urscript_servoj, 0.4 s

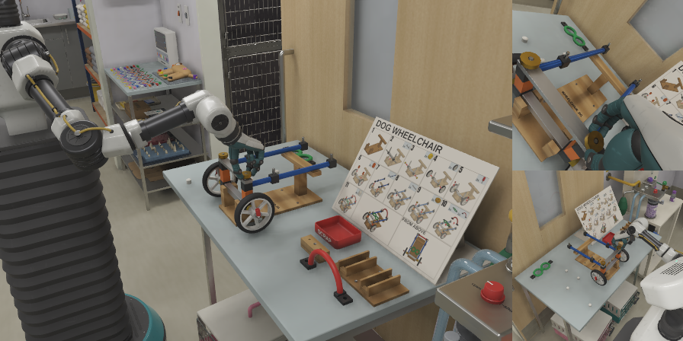R joints 17 58 86 71 -71 -24, 478 -522 170, -1 0 -100, 94 34 -1, 22, tips 15 29 123, 24 65 125, 6 67 124, -10 40 63, -21 39 57. Torso joints 436. Base. Camera -1 -1630 734, 38 82 -42, 90 -44 -5
servoj([0.3024, 1.0147, 1.5013, 1.2444, -1.2435, -0.4122])
rq_move(196)
set_thumb([0.015, 0.029, 0.123])
set_index([0.024, 0.065, 0.125])
set_middle([0.006, 0.067, 0.124])
set_ring([-0.010, 0.040, 0.063])
set_little([-0.021, 0.039, 0.057])
set_torso([0.436])
set_base([0.000, 0.000, 0.0000])

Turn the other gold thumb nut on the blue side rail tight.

servoj([0.1836, 0.9212, 1.7174, 0.6420, -1.2647, 0.4954])
rq_move(235)
set_thumb([0.016, 0.034, 0.122])
set_index([0.023, 0.060, 0.124])
set_middle([0.006, 0.062, 0.123])
set_ring([-0.010, 0.040, 0.060])
set_little([-0.021, 0.040, 0.053])
set_base([0.000, 0.000, -0.0002])
